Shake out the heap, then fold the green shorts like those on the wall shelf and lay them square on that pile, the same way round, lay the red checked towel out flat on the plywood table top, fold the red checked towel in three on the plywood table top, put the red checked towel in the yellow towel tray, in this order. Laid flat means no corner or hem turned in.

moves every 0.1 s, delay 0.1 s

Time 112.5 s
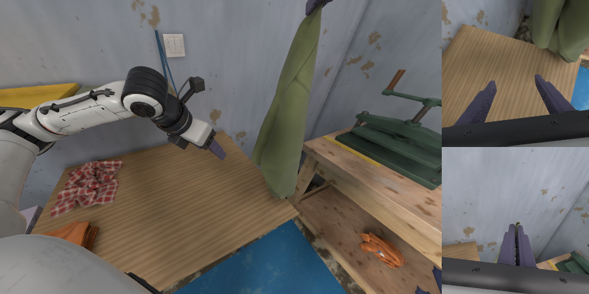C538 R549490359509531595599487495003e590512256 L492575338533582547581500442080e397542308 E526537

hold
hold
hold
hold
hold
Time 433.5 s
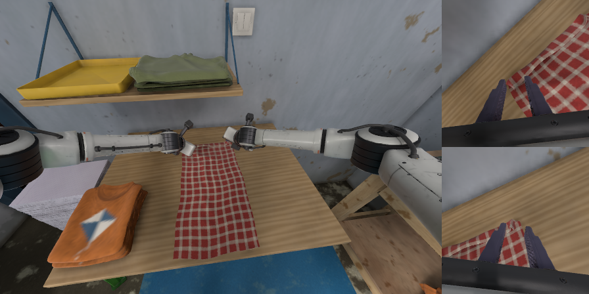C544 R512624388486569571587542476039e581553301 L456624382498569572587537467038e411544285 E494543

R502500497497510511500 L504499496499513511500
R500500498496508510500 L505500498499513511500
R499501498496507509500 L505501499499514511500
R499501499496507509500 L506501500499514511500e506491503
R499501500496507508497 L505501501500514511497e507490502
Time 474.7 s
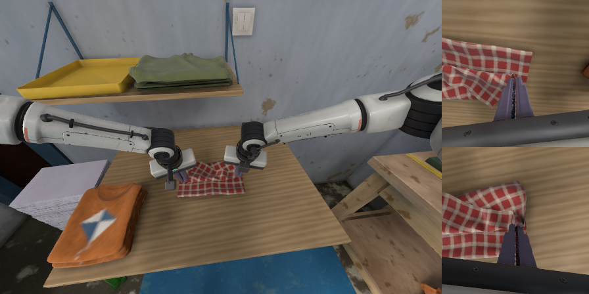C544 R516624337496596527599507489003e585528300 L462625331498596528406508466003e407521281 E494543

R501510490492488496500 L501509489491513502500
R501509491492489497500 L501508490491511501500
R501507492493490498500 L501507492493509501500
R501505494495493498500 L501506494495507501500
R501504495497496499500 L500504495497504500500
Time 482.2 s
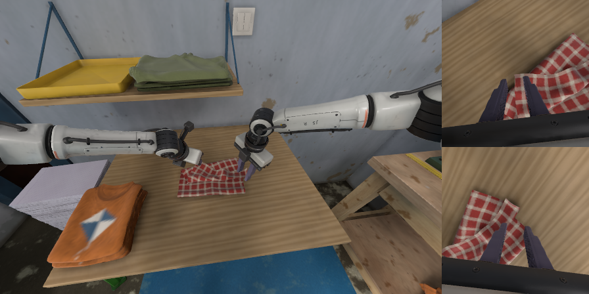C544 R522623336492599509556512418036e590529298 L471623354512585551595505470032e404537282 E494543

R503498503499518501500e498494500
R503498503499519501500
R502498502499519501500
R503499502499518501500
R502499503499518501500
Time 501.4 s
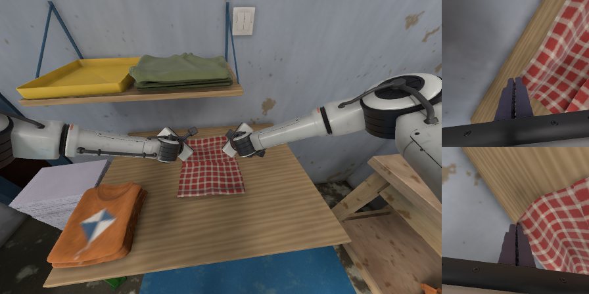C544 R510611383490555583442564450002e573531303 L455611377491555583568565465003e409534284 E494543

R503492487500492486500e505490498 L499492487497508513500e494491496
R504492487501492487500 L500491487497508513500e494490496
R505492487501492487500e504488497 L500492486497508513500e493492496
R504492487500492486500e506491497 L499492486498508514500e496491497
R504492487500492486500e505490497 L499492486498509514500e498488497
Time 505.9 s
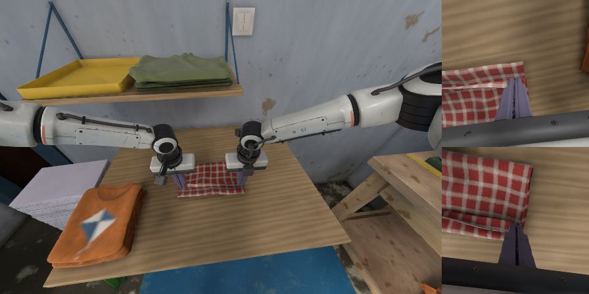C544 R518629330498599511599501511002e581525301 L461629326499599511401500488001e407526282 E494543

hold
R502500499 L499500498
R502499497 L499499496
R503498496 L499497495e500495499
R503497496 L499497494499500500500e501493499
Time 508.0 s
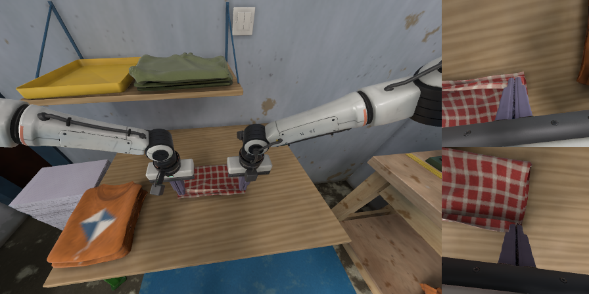C544 R520627324498599511600501510002e583522299 L462627319500599512401501487001e405522281 E494543

R500492520508513502500 L496492520508487500500
R499491522509514503500 L496490522510485500500
R499490521509515504500 L496490521510485499500
R500490519509515505500 L497490518509486497500e500493498
R500489517509515506500 L497490516509485495500e498493497
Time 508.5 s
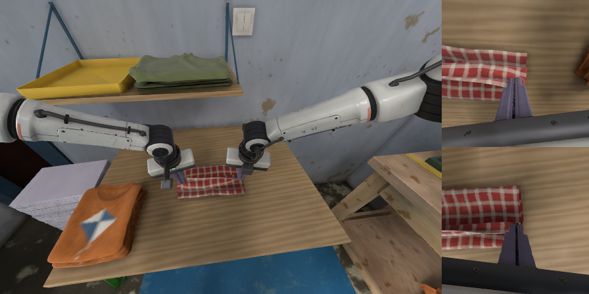C544 R518623334496596526599507489002e583520299 L461622329497596526406506465001e406520280 E494543

R499490515508515507500 L497490515510485495500
R499490515508516507500 L497490514510485495500
R499490515508516507500 L496490514509485495500
R500490514508515507500 L496490514509485495500
R500490514508515507500 L496490514509485495500
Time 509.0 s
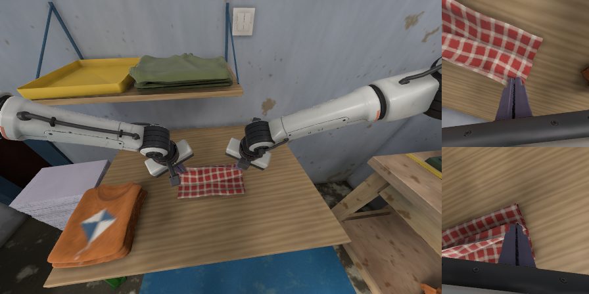C544 R517617342493591542591523465002e585519298 L460617337498591542420523445001e404518279 E494543

R501490514508515507500 L496490513509485495500
R501490514508515507500 L496490513509485495500
R501491515508515508500e499503501 L496491513509485494500
R500492515507515510500e502503500 L496493513508486492500
R500493515506514511500 L496494513508487491500
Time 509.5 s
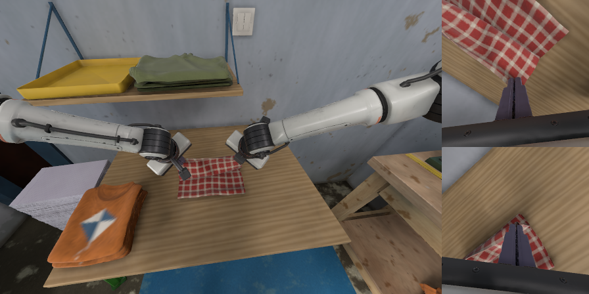C544 R516611349492583556575541449002e586520298 L459611344495583556439541432001e403519279 E494543

R500493515506513512500 L496493514508487490500
R501494515506513512500 L496493513508487490500e495506499
R501494515506513512500 L495494513508487490500e497507500
R501494515505514512500 L495494513508487490500
R501494515505514512500 L495494513508487490500
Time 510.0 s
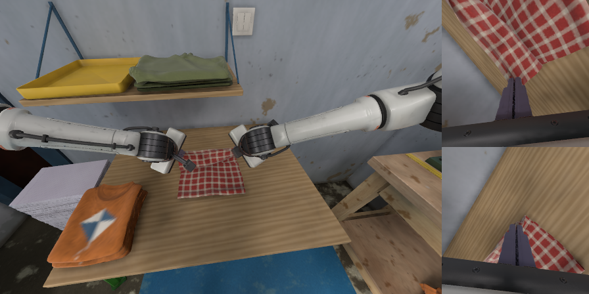C544 R514607356488574566552561440002e588525298 L459607351496575566464561429001e400523278 E494543

R501493515506513512500 L495494513508487490500
R502493515506513512500 L495494514508486489500
R502495515506513512500 L495494514508486489500
R502496515506513512500 L494496513508487490500
R502498516505513512500 L495498514507487489500
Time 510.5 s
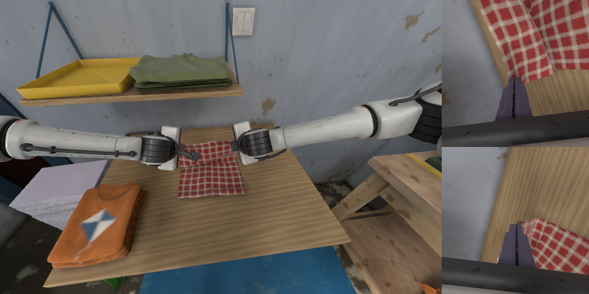C544 R513604363488565575522576438002e589531299 L458604357494565576493575435001e399529278 E494543

R502500516503513513500 L494500514506487488500
R502503516501513513500 L494503515504488487500
R501506515500512514500 L494506515503489486500
R501508515500512514500 L494507515503489486500e502513502
R501508516500511515500e496514501 L495508515503488486500
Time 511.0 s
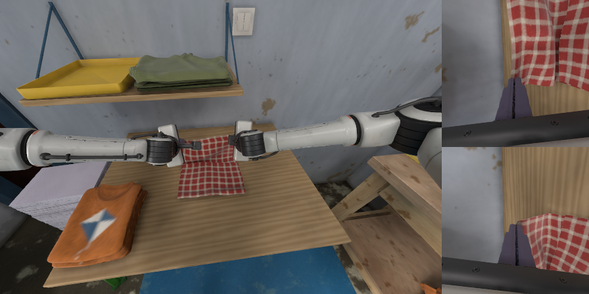C544 R512604371489559580490579440002e588539300 L457604365493559580523579444001e399537279 E494543

R501509516500511515500e496512501 L495509515503488486500
R501509516500511515500e495514501 L495509515502489486500
R501509516500511514500e496517500 L496508516502489486500
R500508516500511514500e495516500 L496508516503489485500
R500509515500511515500 L496509514503489485500
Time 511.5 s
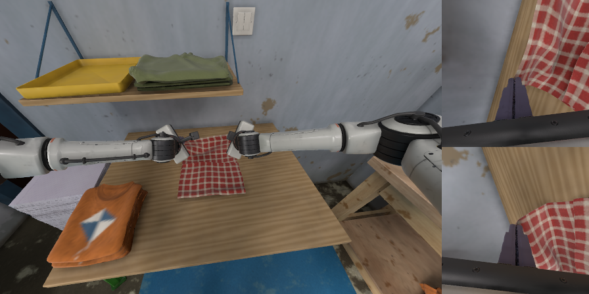C544 R511608379489557582459572444002e586546300 L455608373492557582553572455001e400544280 E494543

R500508515499511515500 L496508514503489486500
R500509514499511515500 L497508514502489486500
R500509514498511515500 L497509514502489485500
R499509513498511515500 L497509513501490485500
R499508513498511515500 L497509513501490485500
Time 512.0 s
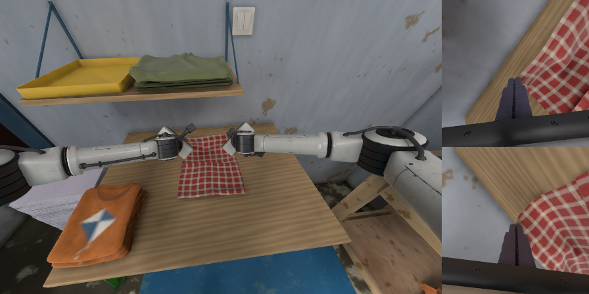C544 R510613387490556582431556453002e583554300 L454613380491556583578556470001e403553280 E494543

R499509512498510515500 L498508513501489485500
R499509512498510514500 L499509512501490485500
R499508512498510514500 L499508511501490485500e507508501
R498507511498509514500 L498507511500490486500
R499506509498509513500 L499507509500492487500
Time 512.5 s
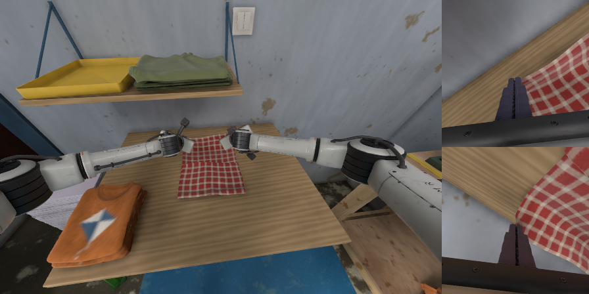C544 R510617393490557582412533467002e578561299 L453617387492557582594532488001e407559280 E494543

R499506508498508511500 L500506508501493489500
R498504507499505508500 L499504507501495492500
R499504504499503505500 L500503505500497495500
R500502502
hold
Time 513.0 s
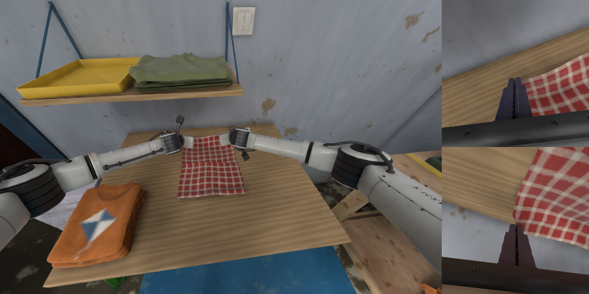C544 R509620397490558581404515477002e575564299 L452620391492558581599514499001e410563281 E494543

hold
hold
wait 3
R500498497501501501500 L500498497501499500500
R501495494 L501496494502499499500
R501493491502501502500 L502494491502499498500
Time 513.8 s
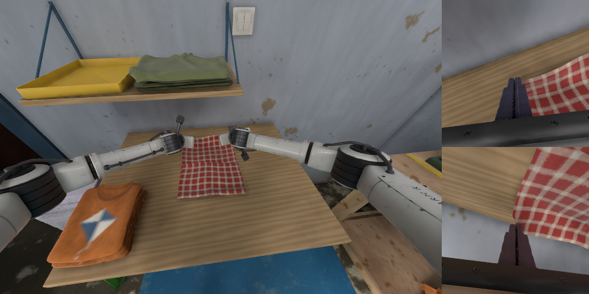C544 R509620397490557581404514478002e575565299 L452620391492557582599514500001e410563281 E494543

R501491489503502503500e510496499 L502492489502498498500
R501491486503503503500e510486502 L502490486503497498500
R502489484503503503500e508475506 L502489484504497498500
R501489482503503504500e506467507 L502489482505498498500
R503488482503503503500e503464507 L502488482504498498500
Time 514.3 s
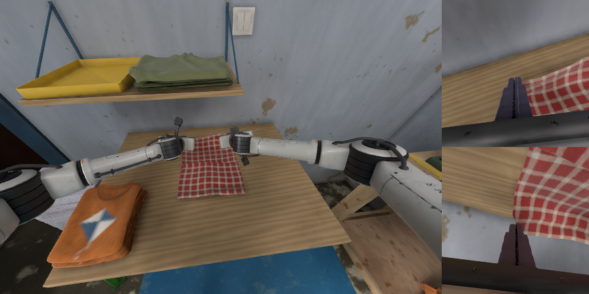C544 R510615390490553585402511482002e580559299 L453615384491553584599511504001e405564278 E494543

R503489482502503502500e503472504 L502489482503498499500
R503490482501502501500e503479502 L502489482503499499500
R503489481e506483500 L502489481503499500500
R503489481501500500500e507485499 L502490481503500500500
R503490481e506486499 L502490481503500500500
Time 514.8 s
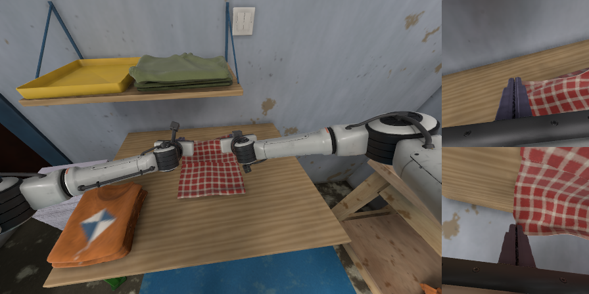C544 R511609380491549587401508486002e583545301 L455609373490548587599508507001e399564274 E494543

R502490481501500500500e503484500 L502490481503500500500
R503491481e502485500 L503492481503500501500
R503493482501501500500e500484500 L503493482503500501500
R503499481499501500500e499490500 L503498482502499500500
R502504480497500500500e502495499 L502504481501499500500
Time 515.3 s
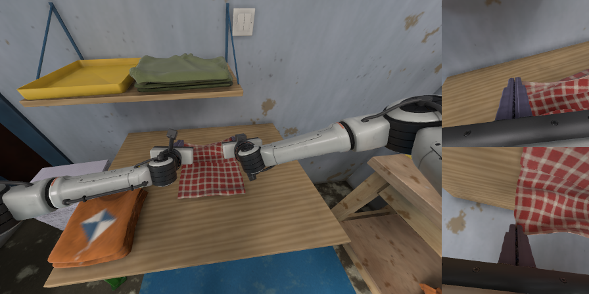C544 R513604370491547588401508486002e585537301 L456604363490542590599509507001e395565271 E494543

R503506480496500500500e505501498 L502506481
R503507480496500499500e504502499 L503508481501500500500
R503510479496500499500e503502499 L503510482
R503511480496500500500e502502499 L502510482
R503512480497501500500 L502512482
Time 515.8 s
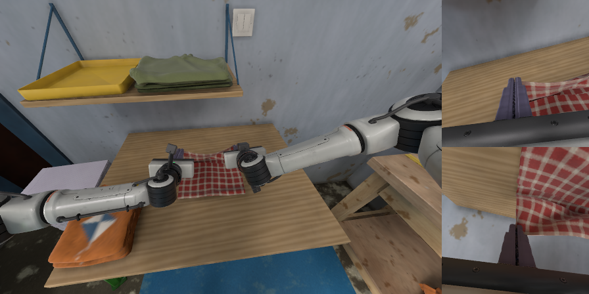C543 R515608358491552585401508485002e587537300 L457608353489541591599509508001e394569268 E494543

R503511481497500500500 L502511483501500500500
R503513481497500500500 L502513483e501507496
R503514483497500500500 L502514484
R502515483497500500500 L503514485
R503515483e496505501 L502515485
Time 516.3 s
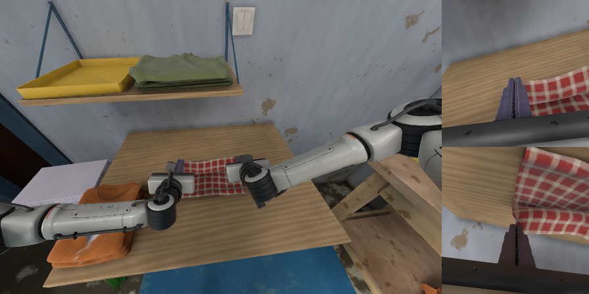C544 R516614348491557582401507485002e588539300 L459614343490540591599509508001e394573265 E494543

R503514484498500499500e494502502 L502515485
R502514485498500499500e492499503 L502514486499500500500
R502513486498501500500e490496504 L501512488
R501511488498501500500e487493505 L501511490499499500500
R501509491e489494504 L501510492
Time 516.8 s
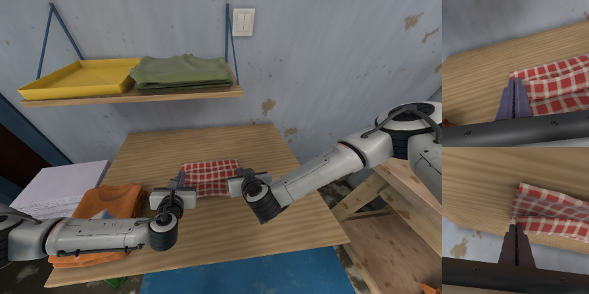C544 R518622339492560580401507485002e585541301 L460622335490541591599509508001e395578262 E494543

R500506494499500500500e493496503 L501506494499500500500
R500503496e496498501 L501503496
Re499499501
hold
hold
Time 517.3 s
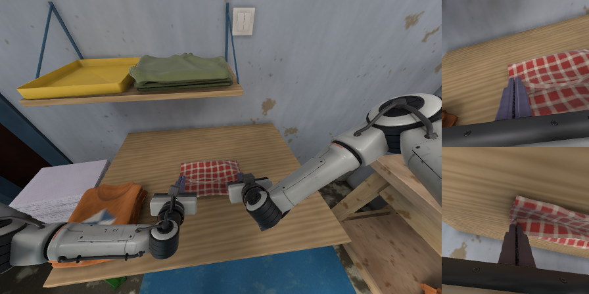C544 R518625336492561579401507485002e581538302 L460625333489542590599509508001e395579262 E494543

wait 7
R500500500500500500534 L500500500500500500535
hold
hold
hold
hold
hold
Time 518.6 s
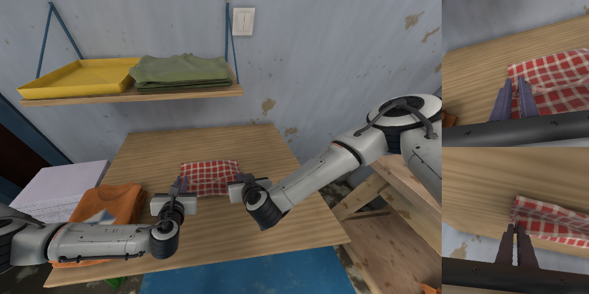C544 R518625336492561579401507485019e581539302 L460625333489542590599509508025e395579262 E494543

hold
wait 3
R501499499500499499500 L499499499499501501500
R502498497499497497500 L499497497498502502500
R503496496498495495500 L499495494496503505500
R503495494497493492500 L498495493493505508500
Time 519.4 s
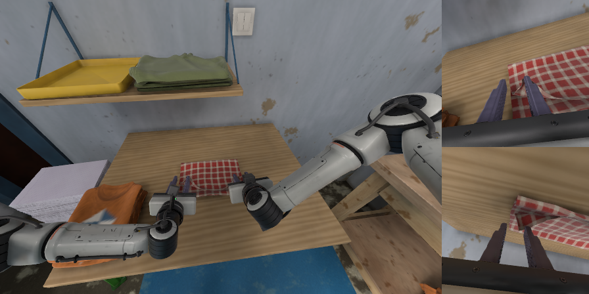C544 R519624336492562578402509483036e581538302 L460624332490543590599510506036e394578262 E494543

R503495493496491490500 L498495492491506510500
R503495493495490489500 L498494492490507510500
R503495494495490490500e510487496 L499494493490508510500
R502495496495490490500e514494495 L499495495491509510500
R501496497494489490500e514496494 L501496497491509510500
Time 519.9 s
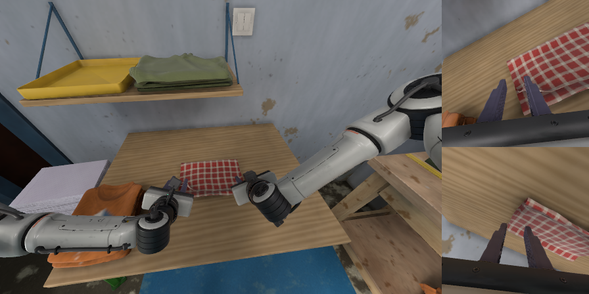C544 R520621332491569572409524466036e584530300 L459621328492556583596527491036e391571264 E494543

R500496499494489490503e511495495 L501497498490509510500
R499496500495489491500e511498495 L502496499490510509500
R499497500495489491500e508497496 L501497499491510509503
R499498500495489491500 L501497499491510509500
R499496501495489491500 L501497499491510509500e502481508
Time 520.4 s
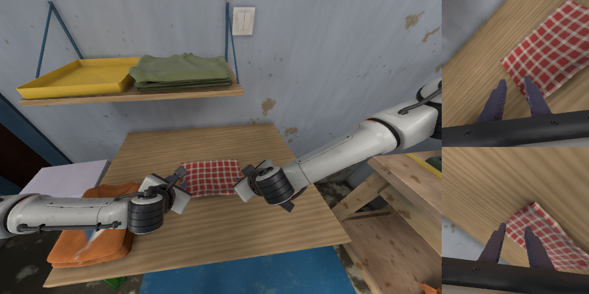C544 R520619331491577562424535445039e590527298 L460619327495568573586540468036e389562267 E494543

R499497500494489490500e499490499 L501497499491510509500
R499497499494489491500e503497498 L501497499491509509500
R500498500495490492500 L501498499491508508500
R500498500496491493500 L501498499492508507500
R500498500497494495500 L500498500495506505500
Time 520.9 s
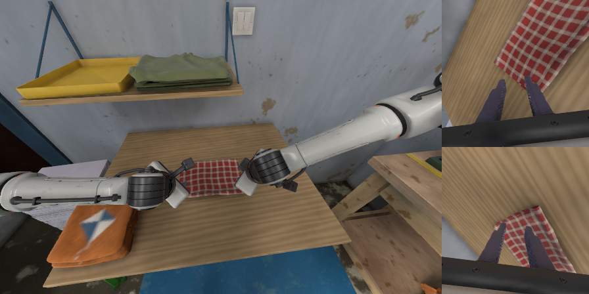C544 R520617332493585553444540428039e590522297 L460617326495579561571546447039e391553271 E494543

R500499500498496497500 L500498500497503503500
hold
R500500500
hold
hold
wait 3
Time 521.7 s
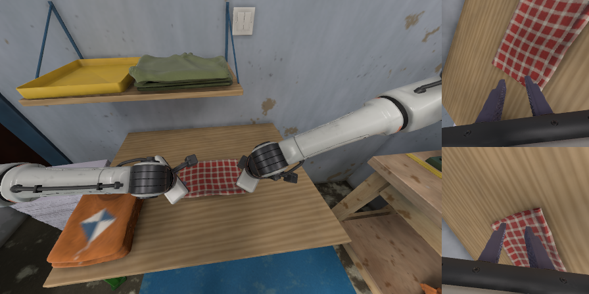C544 R520617332493587550451541423039e589520297 L460617326494582557565546440039e392551273 E494543

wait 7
R501499499500500499500 L500500501500502501500
R502498498500499499500 L500500501499504502500
R503497498500498499500 L500500501498508504500
R505497497500498499500 L500500502497511505500
R506496497499498499500 L500500503496513506500
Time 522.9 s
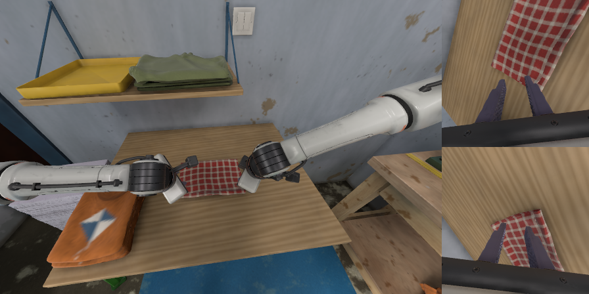C544 R521616331494587550453541422039e590519296 L460617326495583556557548434039e391550273 E494543

R506496497499497498500 L500500502495515507500
R506496496499497498500 L500500502495516507500
R506495495500497498500 L499500503496516507500
R507494496500497498500 L499500503496516507500e498488500
R507495496499497498500e510500495 L500500503495516507500
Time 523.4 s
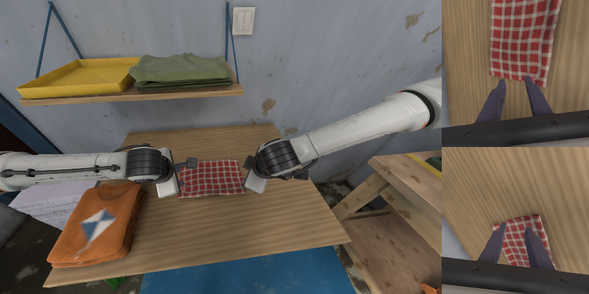C544 R524613329494587549459542419039e593517294 L460617328499587549529547417039e390545272 E494543

R507496495499497498500e512504495 L500500503495516507500
R507495496500497498500e512504495 L500500502496516507503
R507495496500497498500 L499499502496516507500
R506495495499497498500 L499500502495516507500
R506495496499497498500 L499500503495516507500
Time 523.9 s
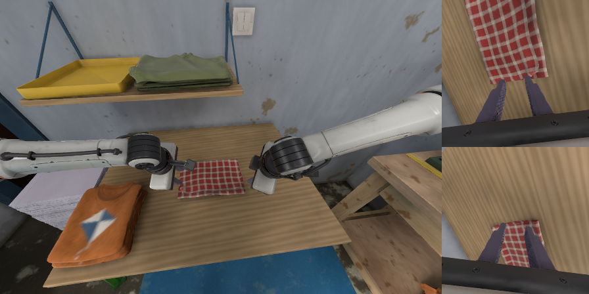C544 R528611326494588547465543416039e599518291 L460617329501591541496541409039e391540273 E494543

R507495496499497499500 L499500502496516507500
R507495495499497499500 L499500502496516507500
R507495496500497498500 L499501503496516507500
R507495496500497498500 L499502503496516506500
R507496496499497498500e509502494 L499503503496517505500
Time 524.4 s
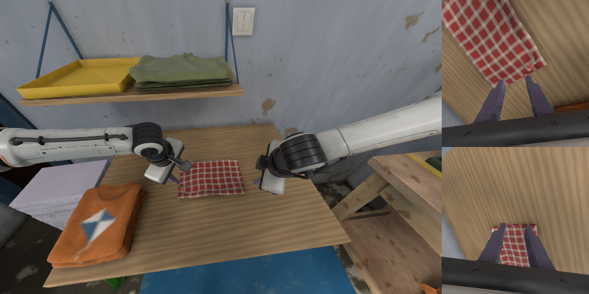C544 R532608324494588546472543414039e603516288 L459617331500595532464530412042e393537275 E494543

R507496496499497498500e510505494 L500503503497517504500
R507495496500497498500e509504494 L501503503498518503500
R506495495500497498500e508501494 L501504502498518503500
R506495495499497498500 L500505502497517503500
R507495496499497498500 L500505503497517502500
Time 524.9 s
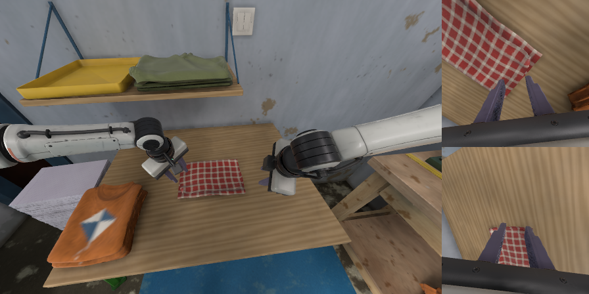C544 R536605322494589545478543412039e608517284 L459619332503596526435522428042e395537276 E494543

R507495496499497498500 L500505503497518502500
R507495496499497498500 L500505502498518503500
R507495496500497498500 L501505502498518503500e505498503
R507495496500497498500 L501504502497517503500
R507495495499497498500 L501503503497517503500
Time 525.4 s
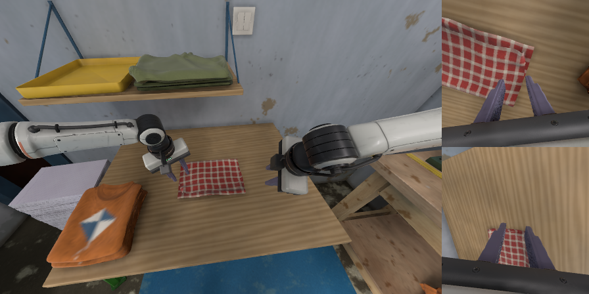C544 R539602319495590544485543411039e612515280 L460621333506598519413515452042e396536277 E494543

R506495496499497498500 L500504503498518503500
R506496496499497498500 L500505502498518503500
R506496497500497499500 L500504502498516503500
R505496497500498499500 L500503502498513502500
R504497497 L500502501499509501500
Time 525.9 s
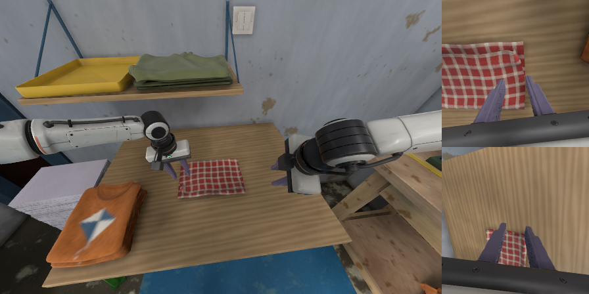C544 R543599317495590543492542410039e616515276 L460623335506599513402508482042e399538279 E494543

R502498498500499499500 L499502501499506501500
hold
R501500500
hold
L500500500
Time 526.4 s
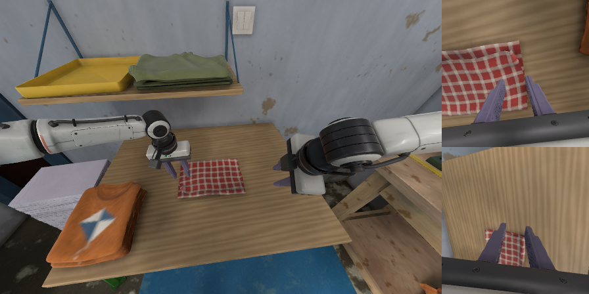C544 R544599316496590543493542410039e617515275 L459624335506599511401507489042e400538280 E494543

hold
L500502500
L500505500
L499509501
L499512502
L498513502
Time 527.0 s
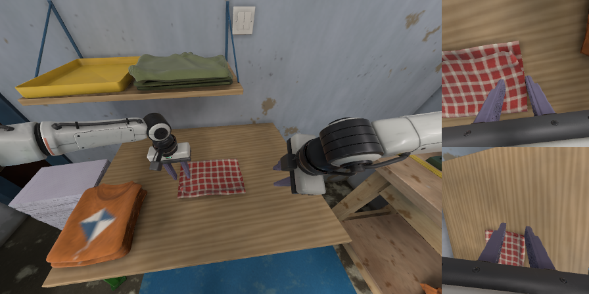C544 R544598317496590543493542410039e617515274 L459627335506599511401507489042e401539280 E494543

L498513501
L499513501e501503500
L500513500
L500510500
L500506500
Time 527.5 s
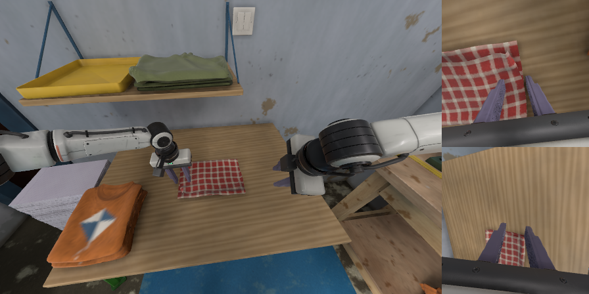C544 R544599317496590543493542410039e617515275 L459634336505599511401507489042e402543281 E494543

L500503501
hold
hold
L500504501501500499500
L500504501501500499494
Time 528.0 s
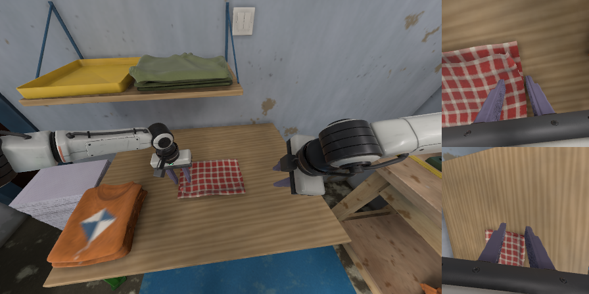C543 R544599317496590543493542410039e617515275 L459635336505599511401506489042e402544281 E494543

L501504501
L501504501500500499487
L502504501
L505504501501500499491
L505504500
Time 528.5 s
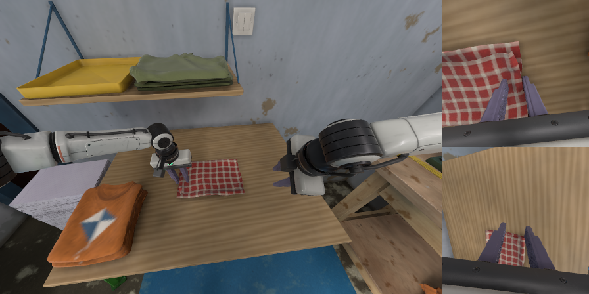C543 R544599317496590543493542410039e617515275 L459635336505599511401507488022e402544281 E494543

L504504500500500499493
hold
L502504499500500500494
hold
L502504499499500500495
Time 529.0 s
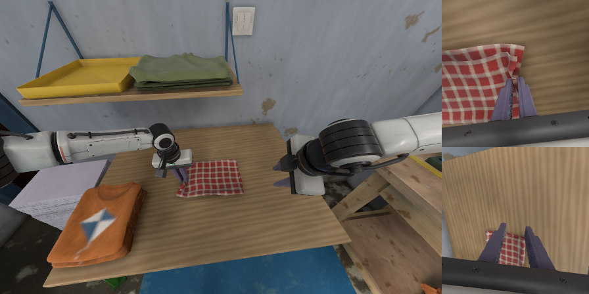C543 R544599317496590543493542410039e617515275 L460635336506599512401507488010e403544281 E494543

L502504499499500500495
L502504499500500500495
hold
hold
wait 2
L501500499
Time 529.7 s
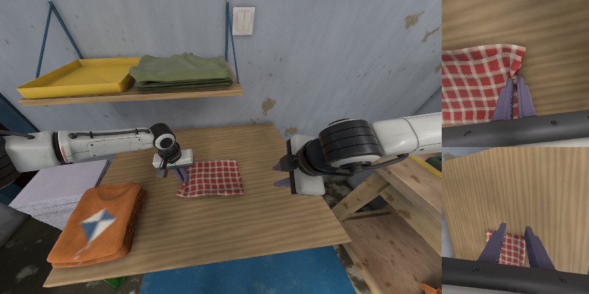C543 R544599317496590543493542410039e617515275 L461634337506599512401507488008e403544282 E494543

L502495498
L503490497499500501500
L504485496
L505481496
L505480495500499500500
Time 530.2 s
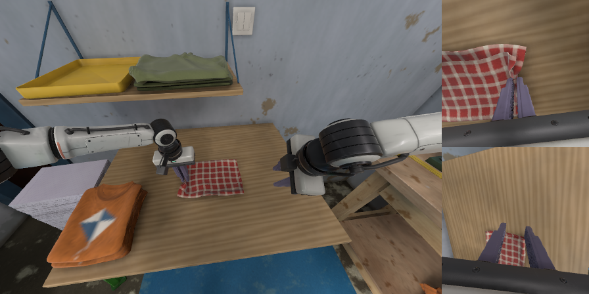C544 R544599317496590543493542410039e617515275 L462629335505599511401507488007e403542282 E494543

L505480495500498500500
L505480495e499485499
L504482495500499500500e499486499
L505484495
L504487496500499500500
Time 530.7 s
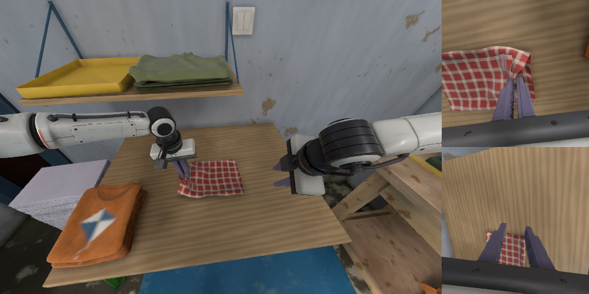C544 R544599317496590543493542410039e617515275 L465619332505599512401507486007e402535281 E494543

L503490497
L501494499
hold
hold
hold
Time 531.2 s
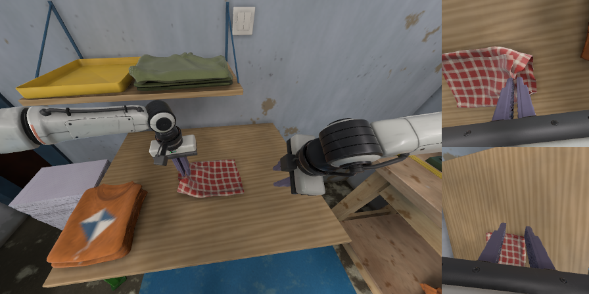C544 R544599317496590543493542410039e617515275 L466615331505599512401507485007e402533281 E494543

hold
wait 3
L499502501
L498505502
L497507502
L496509503
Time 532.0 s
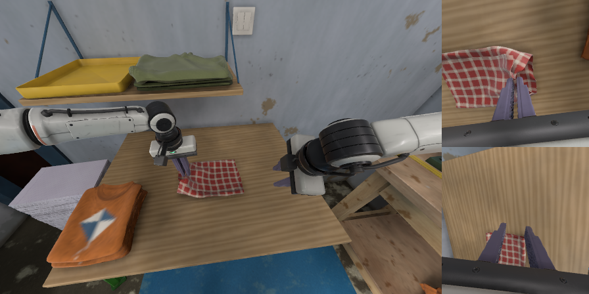C544 R544599317496590543493542410039e617515275 L466616332505599512401507485007e402534281 E494543

L495511504
L495513504500501500500
L494514505
L494514505
L494514504500501500500
